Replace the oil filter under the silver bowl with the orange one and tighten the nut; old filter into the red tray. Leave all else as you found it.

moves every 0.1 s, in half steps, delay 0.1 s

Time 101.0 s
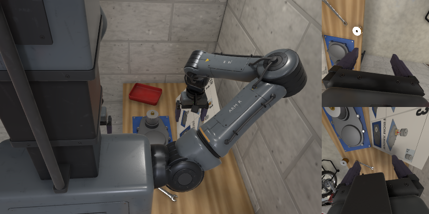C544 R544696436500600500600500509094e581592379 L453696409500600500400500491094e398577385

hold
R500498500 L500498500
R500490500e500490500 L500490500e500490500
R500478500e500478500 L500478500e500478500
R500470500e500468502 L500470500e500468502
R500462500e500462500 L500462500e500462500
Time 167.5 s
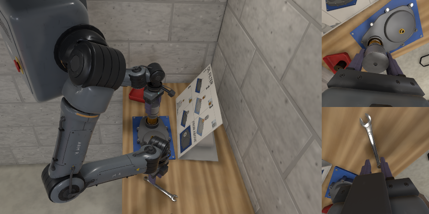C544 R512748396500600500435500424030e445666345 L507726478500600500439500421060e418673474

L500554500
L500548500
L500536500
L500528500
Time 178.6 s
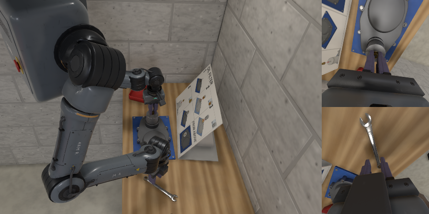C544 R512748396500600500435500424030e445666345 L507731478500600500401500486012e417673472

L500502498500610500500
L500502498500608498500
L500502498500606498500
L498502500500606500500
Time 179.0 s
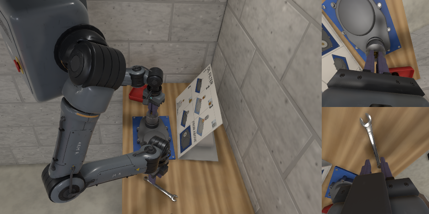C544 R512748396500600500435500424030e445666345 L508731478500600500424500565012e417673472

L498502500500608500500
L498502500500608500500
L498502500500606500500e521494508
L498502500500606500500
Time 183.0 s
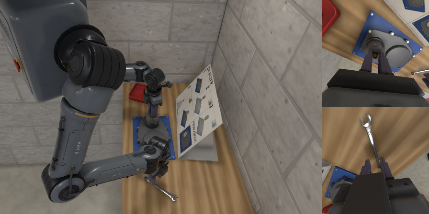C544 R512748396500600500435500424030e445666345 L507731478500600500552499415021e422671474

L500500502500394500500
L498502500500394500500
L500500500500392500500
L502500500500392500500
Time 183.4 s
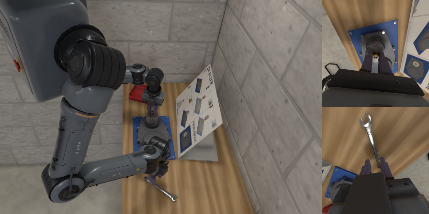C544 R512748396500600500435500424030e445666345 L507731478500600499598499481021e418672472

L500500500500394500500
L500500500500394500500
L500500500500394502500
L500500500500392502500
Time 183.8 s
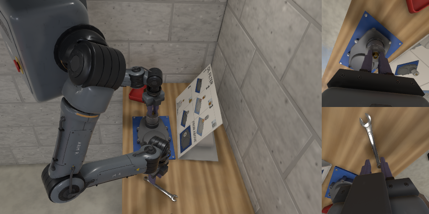C544 R512748396500600500435500424030e445666345 L507731478501600499580500560021e417673472

L500500500500392500500
L500500500502394500500
L500500500500394500500
L500500500500392500500e519496497
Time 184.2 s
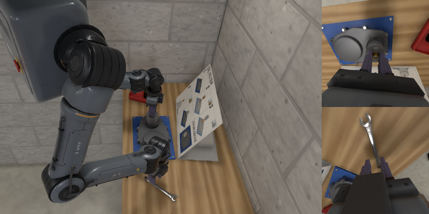C544 R512748396500600500435500424030e445666345 L507731478500600500510500600021e417673472

L500500500500392502500
L502498500500394502500
L500500500500394500500
L500500500500392500500
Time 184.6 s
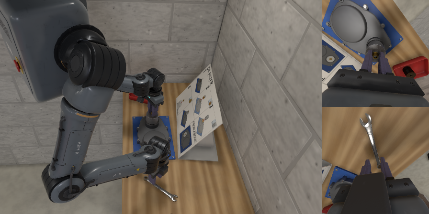C544 R512748396500600500435500424030e445666345 L507731478500600500433501574021e422672471

L500500500500394502500
L502500500500394500500e521492494
L500500500502394500500e509496497
L498500500500392502500e504498501
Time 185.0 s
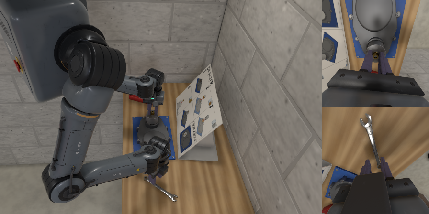C544 R512748396500600500435500424030e445666345 L508731478501600500400501500021e426670469

L500500502500392500500e502500500
L500500500500394500500e500500500
L500500500500394500500e498500502
L500500500500392500500e498500502
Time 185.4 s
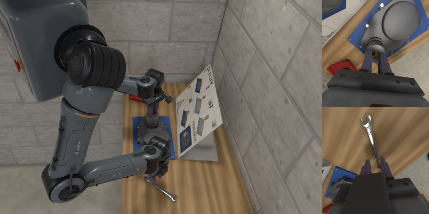C544 R512748396500600500435500424030e445666345 L507731478500600500433500426021e427670470

L500500500500392500500e500500500
L500500500500394500500e500500498
L500500500500402500500e500500500
L500500500500416500500e498502502
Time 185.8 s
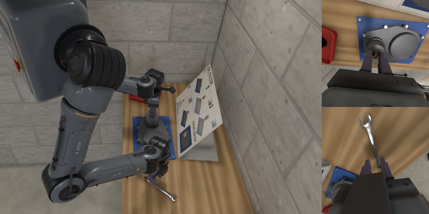C544 R512748396500600500435500424030e445666345 L507731478500600500508500400021e427670470

L500500500500450500500
L500500500500484500500
hold
L500500500500500500479
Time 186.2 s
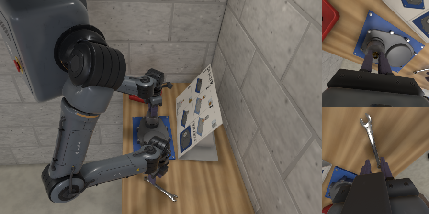C544 R512748396500600500435500424030e445666345 L507731478500600500538500408021e427670470

hold
hold
hold
hold
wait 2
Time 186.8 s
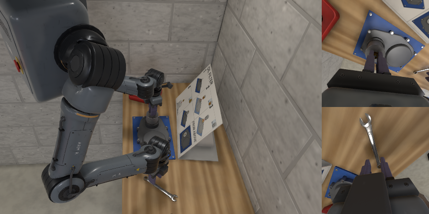C544 R512748396500600500435500424030e445666345 L507731478500600500538500408012e427670470

hold
L500500500500536500500
L500500500500576500500
L500500500500594500500
L500500500500602500500
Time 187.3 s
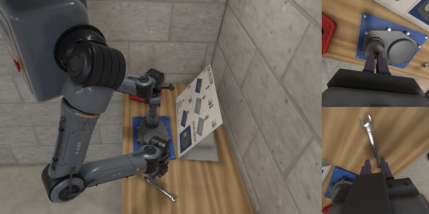C544 R512748396500600500435500424030e445666345 L507731478500600500519500402012e425671470

L500500500500608500500
L500500500500608500500
L500500500500606500500
L500500500500606500500
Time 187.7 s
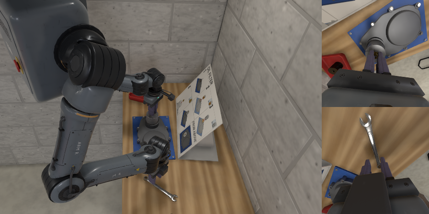C544 R512748396500600500435500424030e445666345 L507731478500600500435500424012e420672472

L500500500500608500500
L500500500500608500500
L500500500500606500500
L500500500500606500500
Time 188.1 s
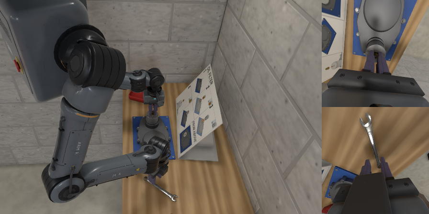C544 R512748396500600500435500424030e445666345 L507731478500600500400500498012e418673472

L500500500500608500500
L500500500500608500500
L500500500500606500500
L500500500500606500500
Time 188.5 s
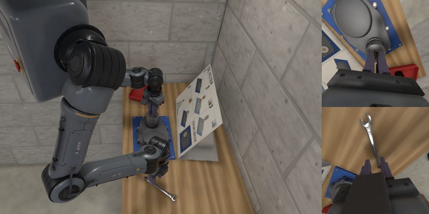C544 R512748396500600500435500424030e445666345 L507731478500600500431500572012e417673472

L500500500500608500500
L500500500500608500500
L500500500500606500500e517494505
L500500500500606500500
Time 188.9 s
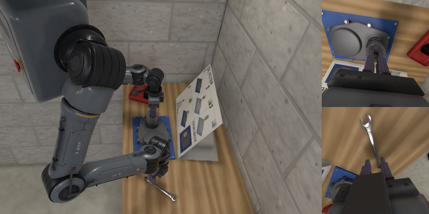C544 R512748396500600500435500424030e445666345 L507731478500600500507500600012e419672473

L500500500500608500500
L500500500500608500500
L500500500500606500500
L500500500500606500500
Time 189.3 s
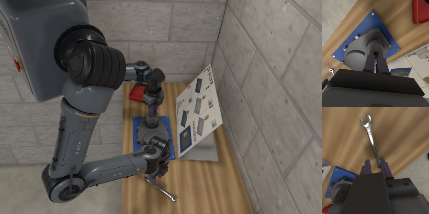C544 R512748396500600500435500424030e445666345 L507731478500600500579500562012e423671475

L500500500500608500500
L500500500500608500500e513496508
L500500500500606500500e500500500
L500500500500606500500e498502500
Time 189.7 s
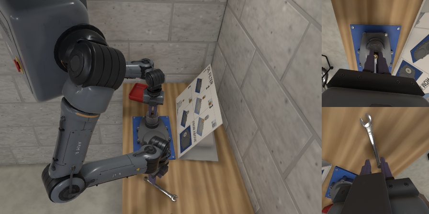C544 R512748396500600500435500424030e445666345 L507731478500600500599500483012e428669477

L500500500500608500500e500500502
L500500500500608500500e502500502
L500500500500608500500e500500500
L500500500500608500500e498502500
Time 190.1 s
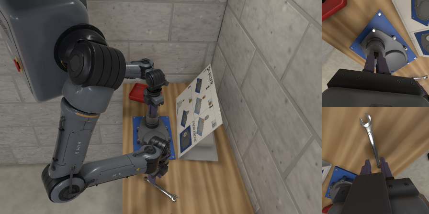C544 R512748396500600500435500424030e445666345 L507732478500600500563500422012e428669477

L500500500500608500500e498502500
L500500500500606500500e502500502
L500500500500598500500
L500500500500584500510e512496514
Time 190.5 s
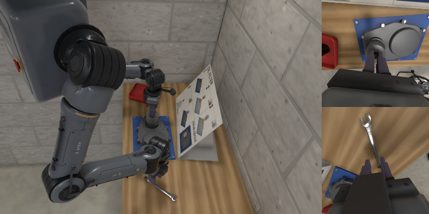C544 R512748396500600500435500424030e445666345 L507732478500600500475500403012e428669477

L500500500500550500509
hold
hold
hold
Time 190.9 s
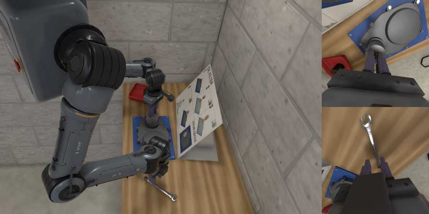C544 R512748396500600500435500424030e445666345 L507732478500600500439500421016e430668479

hold
hold
hold
L500500500500464500500
L500500500500428500500
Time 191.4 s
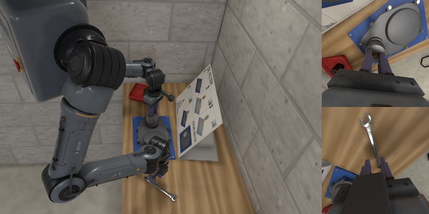C544 R512748396500600500435500424030e445666345 L507732478500600500439500421021e430668479

L498502498500408500500
L500500500500396500500
L500500500500394500500
L500500500500394498500
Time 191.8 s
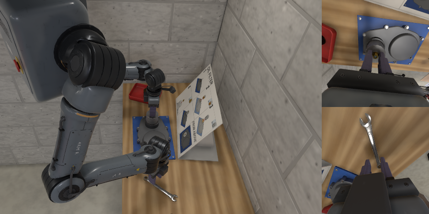C544 R512748396500600500435500424030e445666345 L507732478500600499513500401021e425670475

L500500500502394500500
L500500500500394500500
L500500500500392500500
L500500500500392500500
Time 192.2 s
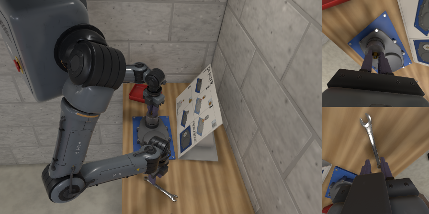C544 R512748396500600500435500424030e445666345 L507732478500600499582500442021e420672473

L500500500502394500500
L500500500502394500500
L500500500500392500500
L500500500500394500500
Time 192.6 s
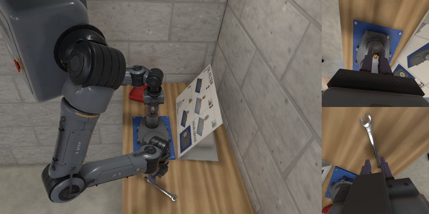C544 R512748396500600500435500424030e445666345 L507732478500600500598500522021e418672472

L500500500500394500500
L500500500500392500500
L500500500500392500500
L500500500500394500500
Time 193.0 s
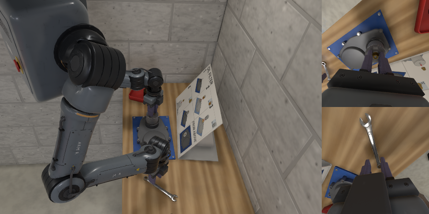C544 R512748396500600500435500424030e445666345 L507732478500600500549500587021e417673472

L500500500500394500500
L502500500500392500500
L502500500500392502500e525494498
L500500500500394502500
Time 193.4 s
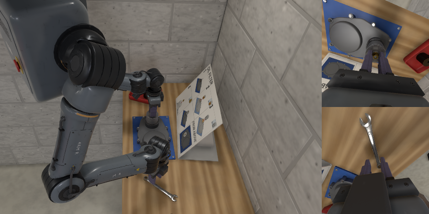C544 R512748396500600500435500424030e445666345 L507732478501600500468501595021e418672472

L500498500500394500500
L500500502502394500500
L500500500500402500500
L500500498500418500500
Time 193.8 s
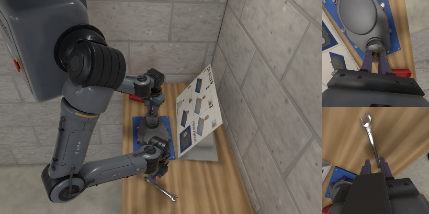C544 R512748396500600500435500424030e445666345 L507732478501600500409500542021e423671470

L500500500500454502500
hold
L500500500500498500500
L498502500500500500479
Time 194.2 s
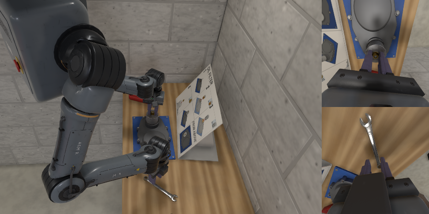C544 R512748396500600500435500424030e445666345 L508732478500600500401500513021e426670469

hold
L500500500
hold
hold
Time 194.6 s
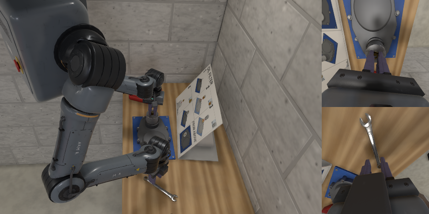C544 R512748396500600500435500424030e445666345 L507732478500600500401500513012e426670469

hold
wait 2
R510502490500494500500 L500500498500526500500
R518504481500490500500 L500500498500554500500
R518506481500488500500 L500500498500580500500
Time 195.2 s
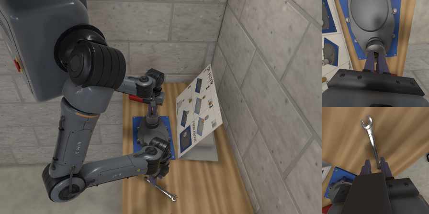C544 R514748395500600500437500422030e445666345 L507732478500600500404500527012e426670470

R515510484500490500500 L500500500500598500500
R512526490500494500500 L498500500500606500500
R505538495 L498502500500608500500
R500536498 L498502500500608500500
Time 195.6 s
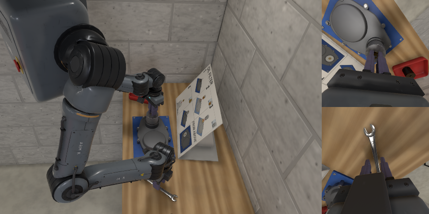C544 R517752392500600500442500419030e448667345 L508732478500600500448500585012e421672471

R498528498500500500470 L498502500500608500500
R500516498 L498502500500608498500
L498502500500608498500
L498502500500608500500
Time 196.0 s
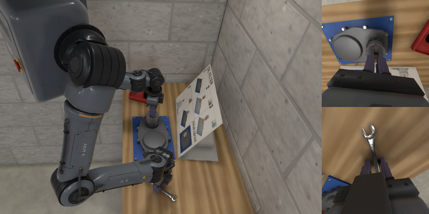C544 R517758392500600500442500419030e451667343 L508732478500600500529500596012e418673472

L498502500500608500500
L498502500500606500500
L500502500500606500500
L500502500500608500500
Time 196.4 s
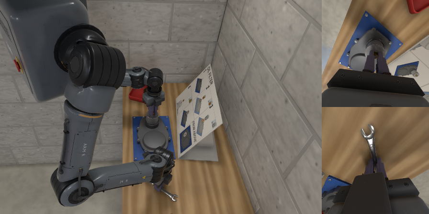C544 R517758392500600500442500419012e451667343 L507732478500600500590500543012e417673472

L500502500500608498500
L500502500500606498500
L500502500500606500500
L500502500500606500500
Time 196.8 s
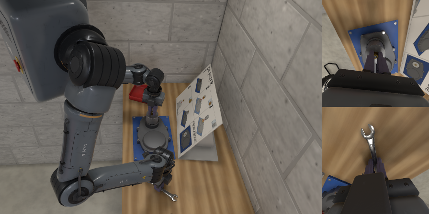C544 R517758392500600500442500419012e451667343 L507732478500600500593500462012e419672473

L500502500500604500500e511498506
L500502500500586500500
L500502500500562500500
L500502500500534500500
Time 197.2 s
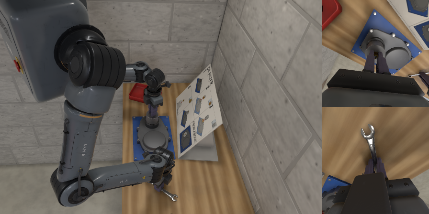C544 R517757392500600500442500419012e451667343 L507732478500600500545500411012e422672474

L500502500500512500500
hold
hold
R500486500 L500502500500502500516
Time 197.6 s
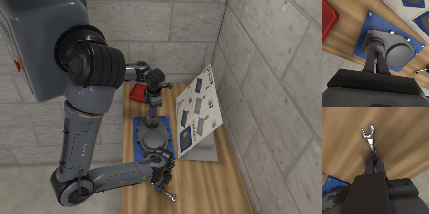C544 R517757392500600500442500419012e451667343 L507732478500600500537500407012e423671474

R500470502
R500452512
R502438525 L500498500
R503438551 L502484502
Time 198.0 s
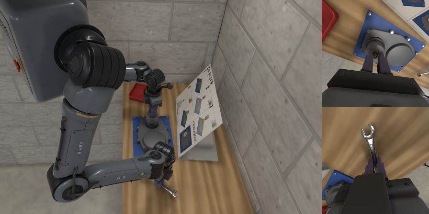C544 R517749394500600500442500419012e448667346 L507732478500600500536500407025e423671474

R503442574 L501470504
R505444586 L497470518
R505448588 L494478535
R505450590 L489490563
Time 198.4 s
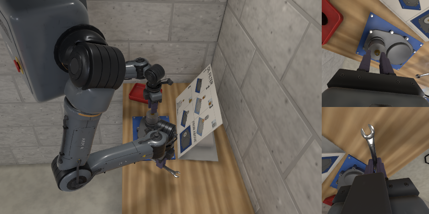C544 R518736410500600500442500419012e448670355 L507726481500600500536500407028e423671471

R505452588 L485496585
R502462580 L479498598
R503474567 L478498602
R502482549500498500500 L478500602
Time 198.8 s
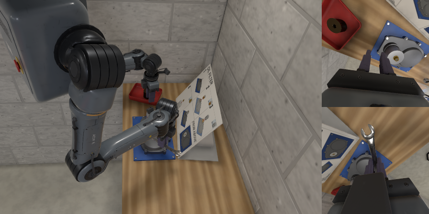C544 R519727428500600500442500419012e455673365 L503725500500600500536500407028e424671473

R502490533500496500500 L480498602
R502494525500490498500e513502518 L481498596
R501494527501482496500 L483498586
R502492533499474496500 L487498565
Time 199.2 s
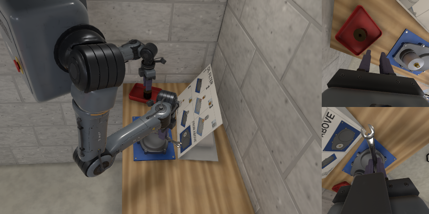C544 R519725436501600500447501415012e460674370 L499725522500600500536500407028e426670482

R505492539499470496500 L493500539
R505492543499466496500 L499500520
R502494547501466496500
R504496549501466494500
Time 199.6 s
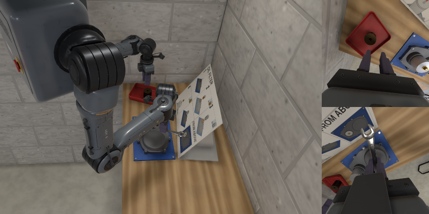C544 R520723445505600500469501405012e466675374 L498725530500600500536500407028e427668487

R504498549501466494500
R504498547499464496500 L500500500
R504500549499464496500
R503500551501466494500
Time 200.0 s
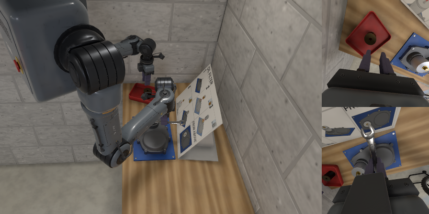C544 R521723456508600501496501400012e473674379 L497725530500600500536500407028e427668487

R504498549501466494500
R504500547499466496500
R504500547499468496500
R503500541501472496500
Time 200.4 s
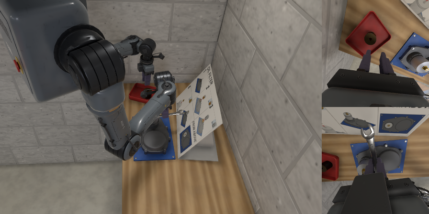C544 R522723467512599503522501402012e481673385 L498725530500600500536500407028e427668487

R500502533501478496500
R500502524500484498500
R502502523500492498500
R502508535500496500500
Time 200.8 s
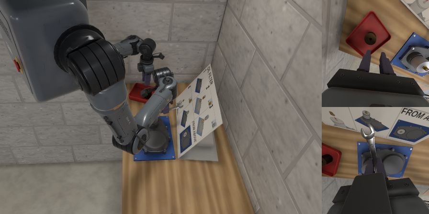C544 R522723474514599505537500407012e487671389 L498725530500600500536500407028e427668487

R502510545
R501508541
R501506529
R502504514
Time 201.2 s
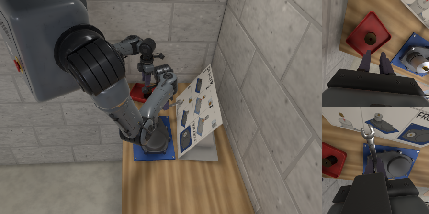C544 R523725483513599505538500407012e492669396 L498725530500600500536500407028e427668487

hold
hold
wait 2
R498504500500498498500
R496508501
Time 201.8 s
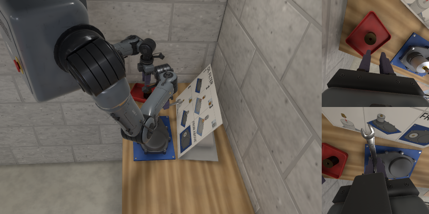C544 R523726484513599505538500407012e493668397 L498725530500600500536500407028e427668487

R500506502500498498500
R502504502
R504502501
R506502501
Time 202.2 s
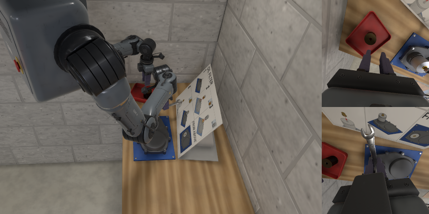C544 R523727484514599506539500408012e494668397 L498725530500600500536500407028e427668487

R506506501499500504500
R504506503496500510500
R504506503494500509500
R502506500496500510500
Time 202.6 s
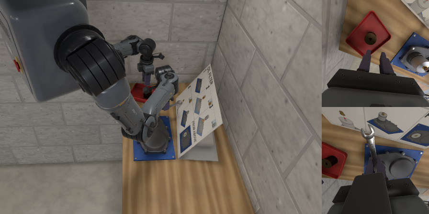C544 R523728484511599505539500408012e493667399 L497725530500600500536500407028e427668487

R502506500496500510500e501492520
R500506500497500508500
R500504500
R500502498500500502500
